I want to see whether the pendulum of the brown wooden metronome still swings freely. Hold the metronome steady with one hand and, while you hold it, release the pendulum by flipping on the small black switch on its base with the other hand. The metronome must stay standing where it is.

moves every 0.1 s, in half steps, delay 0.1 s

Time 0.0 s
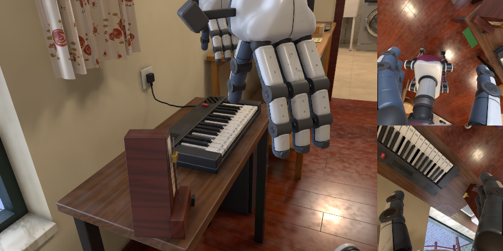C525 R513538441500600500531500405126t500425645i523574647m500574647r477574647e548451375 L519536334500600500469500595126t500576645i523426647m500426647r477426647e567474270

hold
Lt500492504i500504502m500504502r500504502
Lt500462511i500519507m500519507r500519507
Lt500429507i500542510m500542510r500542510
Lt500404490i500554508m500554508r500554508
Lt500412476i500549503m500549503r500549503
R500500500
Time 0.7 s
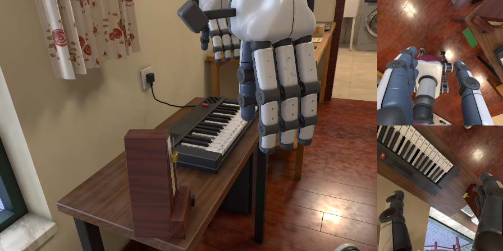C525 R513538441500600500531500405126t500425645i523574647m500574647r477574647e548451375 L519537334500600500469500595044t500521656i523459656m500459656r477459656e567474270

Lt500474486i500511499m500511499r500511499
Lt500489494i500502499m500514498r500502499
Lt500495495i500507491m500528489r500507491
Lt500508499i500506474m500524473r500506474
Lt500517500i500504458m500520457r500504458
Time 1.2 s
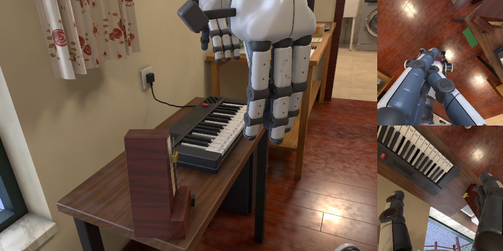C525 R513538441500600500531500405126t500425645i523574647m500574647r477574647e548451375 L519536334500600500469500595000t500482644i523490655m500472657r477490655e567474270

Lt500518500i500493462m500514459r500493462
Lt500520504i500490477m500514468
Lt500508500m500504485
Lt500505499i500496497m500498497r500496497
Lt500501499m500500496
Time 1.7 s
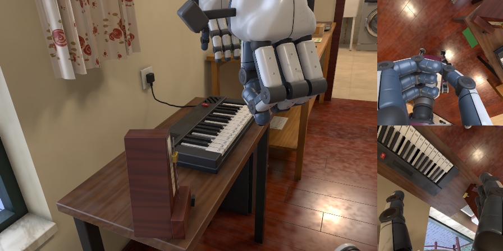C525 R513538441500600500531500405126t500425645i523574647m500574647r477574647e548451375 L519536334500600500469500595000t500500645i523490609m500487614r477491609e567474270

Re507488508 Lm500501496
Re518470525 Lm500501496
Re528458539 Lt500500501m500501498
Rt500501500i500499500m500499500r500499500e529458542
R495500493t500509500i500491500m500491500r500491500e522472528 L500504504501502502500t500499501m500501499
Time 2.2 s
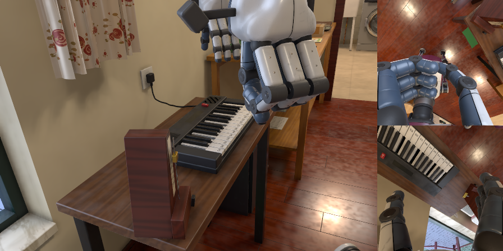C525 R514538441500600500531500405126t500425645i523574647m500574647r477574647e551445380 L519536334500600500469500595000t500501644i523489608m500487610r477489608e567474270

R492500484500502500500t500512500i500488500m500488500r500488500e510490503 L499508515500504506500m500501499
R481504469500506500500t500511500i500489500m500489500r500489500 L500524528502510516500m500501499
R470506450500510500500t500509499i500490499m500490499r500490499 L501540540503516525500
R463508437500512500500t500507499i500489499m500489499r500489499 L503554546503520531500
R459506434500514500500t500506500i500490500m500490500r500490500 L503556546502522533500
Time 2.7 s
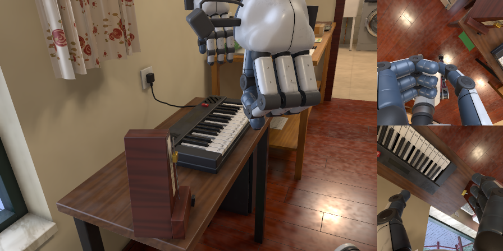C525 R510539434500600500527500404104t500437646i523560647m500560647r477560647e553444379 L519541339489599501476496597000t500500645i523489608m500488608r477489608e566474271

R462508435498512501500t500506500i500495500m500495500r500495500e500516468 L504558543504522533500
R462508435498512501500t500507500i500497500m500497500r500497500e502512473 L504560543504522533500
R460508436500512500500t500500501i500497500m500497500r500497500e500518468 L505562541504520533500
R459508434500512500500t500509501i500493500m500493500r500493500e497524465 L504564539504520533500
R461510434498512501500t500504499i500499500m500499500r500499500e499516477 L504566537504522533500
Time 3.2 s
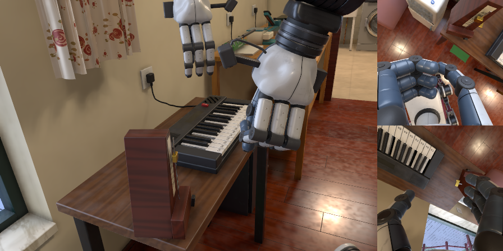C525 R499541417500600501515500401087t500445645i523550646m500550646r477550646e553449368 L519557351461592508498490599000t500500645i523489608m500489608r477489608e565476275

R462510435498512501500t500509499i500497500m500497500r500497500e503502492 L504566537504522533500
R461510438498512501500t500500499i500503500m500503500r500503500e501498502 L501566536504522533500
R460508436499512503500e496504500 L500566534504522533500
R460510436500512500500e496508495 L500566534504522533500
R460512436500512500500e490512497 L500568532504520533500
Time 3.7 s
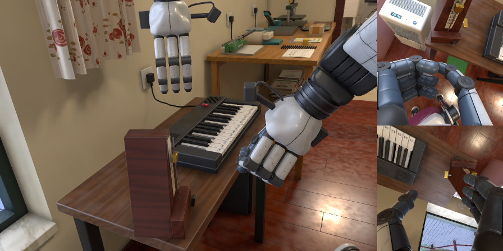C525 R489544399500600500504500400081t500450645i523548647m500548647r477548647e552452365 L519574361440577521521490597000t500500645i523489608m500489608r477489608e561486282

R460514436498512501500e486514501 L497570531504520533500
R462516435498512501500e484522493 L497570531504522533500
R466516440498512501500e486522492 L493564526503520531500
R469520448500510500500e486520497 L491558521505518528500e504592499
R477516464499508503500e488514502 L490544513504512522500e508584486
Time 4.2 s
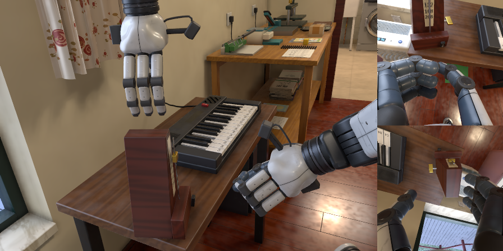C525 R479547382501600500492500400083t500449645i523549647m500549647r477549647e549457363 L518592370426557536542496591000t500500645i523489608m500489608r477489608e558508288

R488514479499506503500e492510501 L491530505501508514500e509562484
R494510490 L494518500501504508500
hold
hold
hold
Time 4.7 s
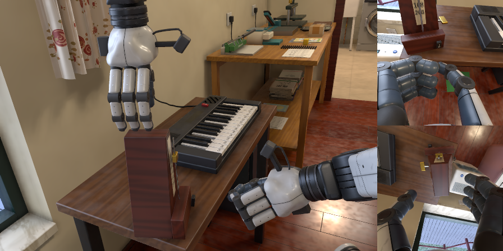C525 R475551376500600500488500401083t500449645i523549647m500549647r477549647e547460363 L517599372423547543548500587000t500500645i523489608m500489608r477489608e559521285

R500502500t500502500i500499500m500499500r500499500
R500508500t500504500 L497502503
R499518498t500508500i500497500m500497500r500497500 L492504507
R499534498t500502500i500499500m500499500r500499500 L488506513
R499548498t500505500i500497500m500497500r500497500 L483508517
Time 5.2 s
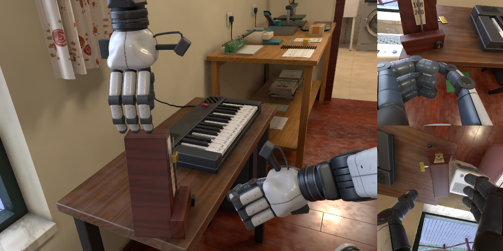C525 R475552376500600500488500401079t500452645i523549647m500549647r477549647e546461363 L516599372423547543548500588000t500500645i523489608m500489608r477489608e559522286

R500556500t500501500i500495500m500495500r500495500 L480510521e504522509
R500556500 L478510519e507534502
R499550498t500501500i500495500m500495500r500495500 L477510518e506528504
R499542498500500500500t500502500i500495500m500495500r500495500 L476510516501502502500
R500530500i500495500m500495500r500495500 L476510516e505522509
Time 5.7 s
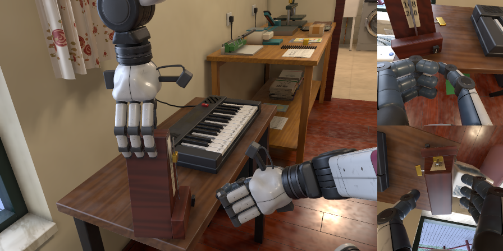C525 R475566376500600500488500401071t500454645i523543647m500543647r477543647e542467362 L510602377423547542548500588000t500500645i523489608m500489608r477489608e560528289

R500518500t500504500i500495500m500495500r500495500 L475510512e510530503
R500508500t500505500i500495500m500495500r500495500 L476508509e509528501
Ri500495500m500495500r500495500 L479506506e506522500
R500502500t500505500i500495500m500495500r500495500 L486506503e506520498
R500504500t500505500i500495500m500495500r500495500 L490502502e507516495
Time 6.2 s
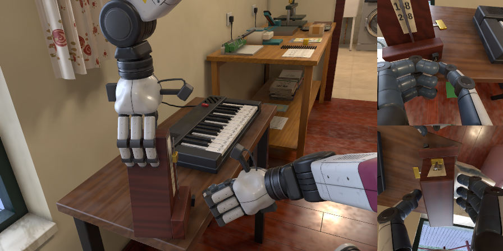C525 R475571376500600500488500401060t500459645i523536647m500536647r477536647e541470362 L504604381423547543549500587000t500500645i523489608m500489608r477489608e562534290

Rt500505500i500495500m500495500r500495500
R500502500t500505500i500495500m500495500r500495500
Rt500505500i500499500m500499500r500499500 L499502498
R501502502t500505500i500501500
Rt500507498i500496499m500496499r500496499
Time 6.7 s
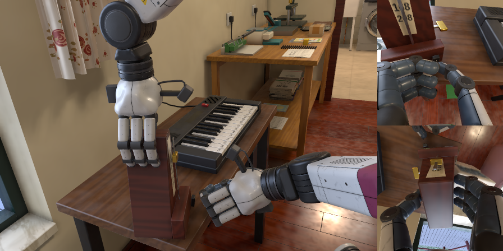C525 R475571376500600500488500401049t500464645i523531647m500531647r477531647e541470362 L503605381423547543549500587000t500500645i523489608m500489608r477489608e563536289

Rt500513497i500491499m500491499r500491499
Rt500519495i500487498m500488498r500488498
L496498501
Rt500520495m500488498r500488498 L491498504499500498500
L488498502
L490498502
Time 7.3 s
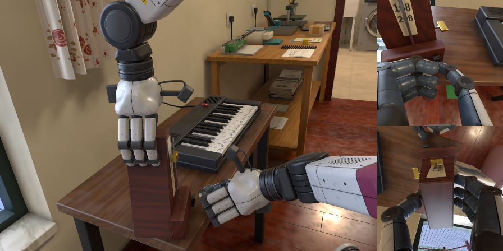C525 R475571376500600500488500401046t500466645i523531647m500531647r477530647e541470362 L502605381423547543549500587000t500500645i523489608m500489608r477489608e563536290

L492498501
L493500503
L493500503e503508501
L490502502e504514499
L489502500e506514498
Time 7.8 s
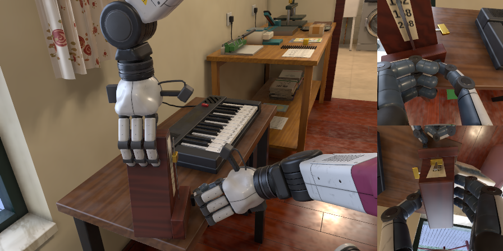C525 R475571376500600500488500401046t500466645i523531647m500531647r477530647e541470362 L500604381423547543549500587000t500500644i523489608m500489608r477489608e563536291

R500500500 L500500500e499496503
Lt500501501
L502502499t500500501
hold
hold
